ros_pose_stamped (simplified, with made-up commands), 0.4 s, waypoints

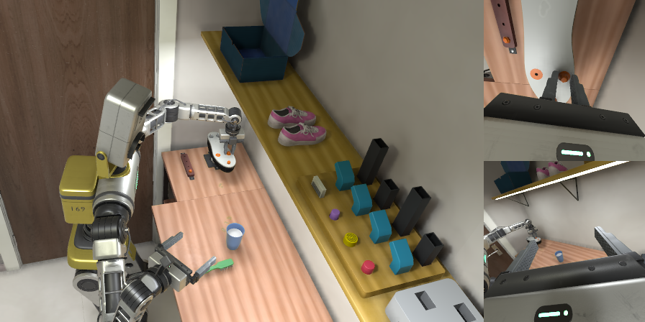R 300 -360 1301, 68 73 -7, 73 -68 2, 110. L 489 489 919, 0 0 -100, 99 12 0, 24. Base. Camera 226 -1117 2315, 15 73 -66, 99 -8 14
right_pose: {position: {x: 0.2996, y: -0.3598, z: 1.3005}, orientation: {x: -0.667, y: -0.299, z: -0.628, w: 0.267}}
right_gripper: {position: 0.1100}
left_pose: {position: {x: 0.4890, y: 0.4889, z: 0.9188}, orientation: {x: -0.664, y: -0.748, z: 0.002, w: 0.001}}
left_gripper: {position: 0.0241}
base: {forward: 0.0000, left: 0.0000, turn_left: 0.000}

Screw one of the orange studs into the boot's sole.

right_pose: {position: {x: 0.2997, y: -0.3599, z: 1.3005}, orientation: {x: -0.667, y: -0.299, z: -0.628, w: 0.267}}
left_pose: {position: {x: 0.4890, y: 0.4887, z: 0.9187}, orientation: {x: -0.660, y: -0.752, z: 0.002, w: 0.000}}
left_gripper: {position: 0.0001}
